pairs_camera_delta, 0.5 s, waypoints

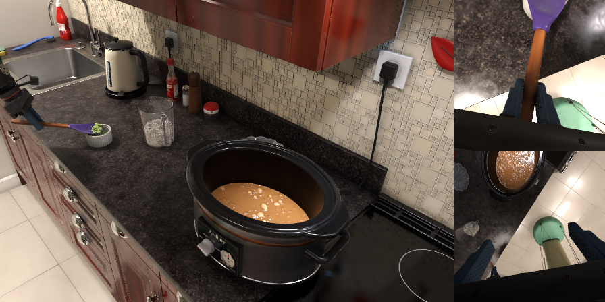R -101 -304 574, -1 82 57, -4 56 -82, 110. L -642 -90 1299, 41 71 57, 17 55 -82, 19. Camera 1670, 1 -82 -57

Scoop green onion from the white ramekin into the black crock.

R: position x=-1 y=+0 z=+0 rotation rx=+0.0 ry=+0.0 rz=+0.0 | L: position x=-9 y=+21 z=+13 rotation rx=+2.5 ry=+7.3 rz=-10.8 grip=-19
